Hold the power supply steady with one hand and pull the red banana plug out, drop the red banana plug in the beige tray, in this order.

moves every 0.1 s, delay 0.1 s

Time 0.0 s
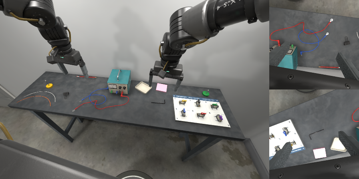C547 R534596344500600500404500527110e563494293 L426589359500600500404500527110e392493312

hold
B500500504
B500500515
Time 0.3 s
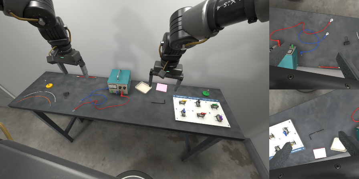C547 R534596344500600500404500527110e563494293 L426589359500600500404500527110e392493312

B500500530
L498500499 B500500545
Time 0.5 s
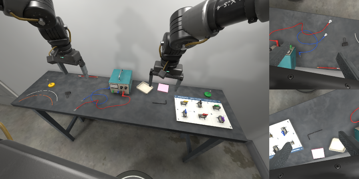C547 R534597344500600500404500527110e562494293 L426589359500600500404500527110e392493312

R496499500 B500500556
L497500499 B500500566
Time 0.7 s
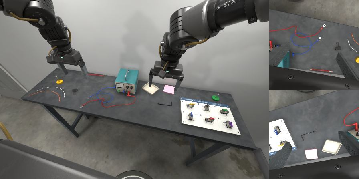C547 R534597344500600500404500527110e562494293 L426589359500600500404500527110e392493312

L498500499 B500500572
B500500573
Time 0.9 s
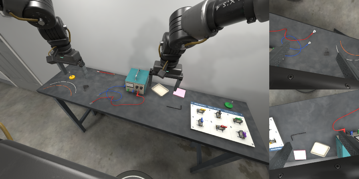C547 R533596344500600500404500527110e563494293 L426589359500600500404500527110e392493312

B500500573
B500500568
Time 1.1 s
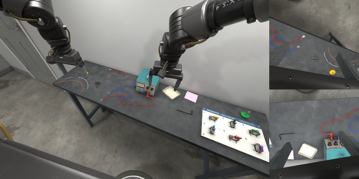C547 R533596344500600500404500527110e563494293 L426589359500600500404500527110e392493312

B500500562
B500500553
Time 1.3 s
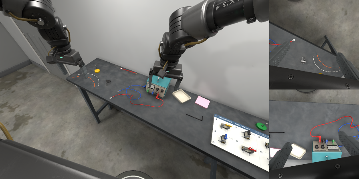C547 R534596344500600500404500527110e563494293 L426589359500600500404500527110e392493312

B500500540
L502499500 B500500525
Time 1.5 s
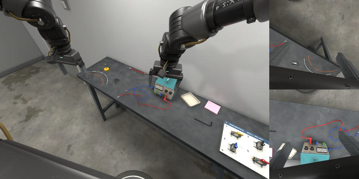C547 R534596344500600500404500527110e563494293 L426590359500600500404500527110e392493312

R503501500 B500500511
R504501499 L504499501
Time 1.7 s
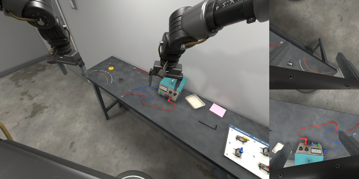C547 R534596344500600500404500527110e563494293 L426589359500600500404500527110e393493312

L503500501
hold
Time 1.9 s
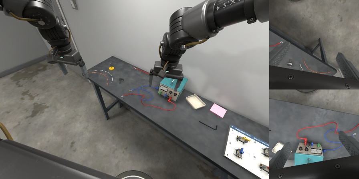C547 R534597344500600500404500527110e563494293 L426589359500600500404500527110e392493312

R499499500
hold
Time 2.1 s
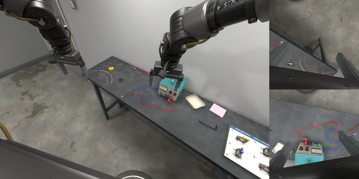C547 R534597344500600500404500527110e563494293 L426589360500600500404500527110e392493312

hold
hold
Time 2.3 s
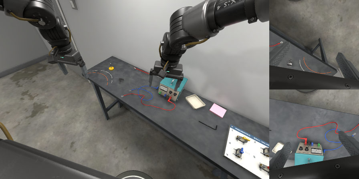C547 R534596344500600500404500527110e563494293 L426590360500600500404500527110e393493313

hold
hold
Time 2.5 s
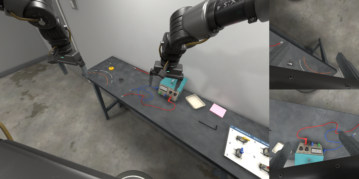C547 R534596344500600500404500527110e563494293 L426589360500600500404500527110e392493313

L497499500
L493498500501501500500
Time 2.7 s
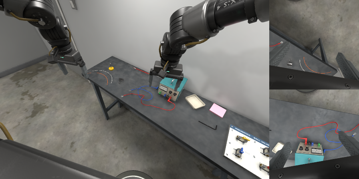C547 R534596344500600500404500527110e563494293 L426589360500600500404500527110e392493312

L489496501502503500500
L485495501503504500500
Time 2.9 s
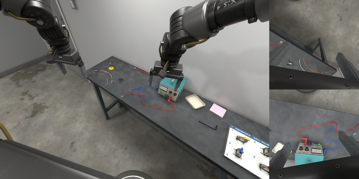C547 R534596344500600500404500527110e563494293 L424589360500600501404500529110e391493311

L481494501504504500500
L477494500505505500500e485497483
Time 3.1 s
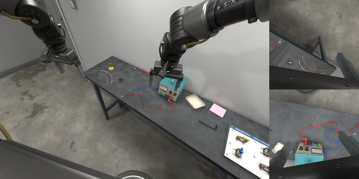C547 R534596344500600500404500527110e563494293 L420587360500600504405499532110e388493308

L473493499505506500500e483497480
L470493498506508500500e480500478
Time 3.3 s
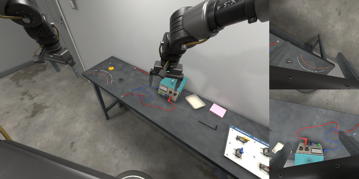C547 R534596344500600500404500527110e563494293 L414586360501600508407498536110e384492304

L468495497506509501500e477503476
L466497495506510501500e476505474
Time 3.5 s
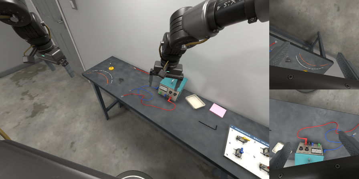C547 R534596344500600500404500527110e563494293 L408585360501599512409496542110e379493299

L466498494506511501500e474508473
L467501492507512501500e472511471
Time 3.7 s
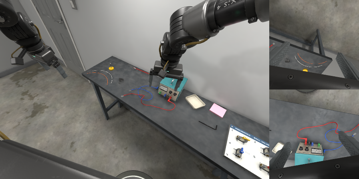C547 R534596344500600500404500527110e563494293 L400584359502599516413494549110e373494293

L469505491507513501500e472514471
L471509490507515501500e472519471
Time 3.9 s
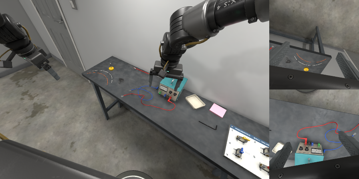C547 R534596344500600500404500527110e563494293 L394586357504598521418491557110e367498287

L474512490506516501500
L479517489506518501500
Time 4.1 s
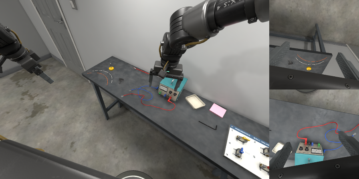C547 R534596344500600500404500527110e563494293 L388588355506596526426487566110e361502282

L485521490507520501500e475531477
L492524492507522502500e476536481
